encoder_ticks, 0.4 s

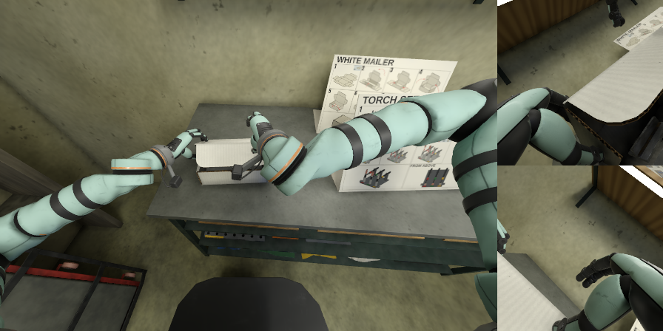R joints 100 47 -84 133 56 -108 143, 481 -9 198, 54 17 -83, 82 11 56, 58, tips 13 4 105, 18 74 106, 3 75 105. L joints 34 63 -34 127 27 -42 73, 521 149 118, 49 -40 -78, -74 28 -61, 41, tips 13 -12 105, 18 -66 106, 3 -65 105. Torso joints 231. Base. Head 0 43. Camera 148 1 490, 63 0 -78, 0 -100 0
3190,2586,1088,3558,2682,818,3672,58,13,4,105,18,74,106,3,75,105,2440,2760,1661,3488,2361,1566,2877,41,13,-12,105,18,-66,106,3,-65,105,231,0,0,2048,2048,2537

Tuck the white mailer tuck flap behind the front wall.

3199,2366,1076,3441,2826,461,3886,59,13,4,105,18,75,105,3,75,105,2443,2758,1660,3491,2363,1559,2878,39,14,-13,104,18,-63,105,3,-65,105,230,0,0,2048,2048,2537
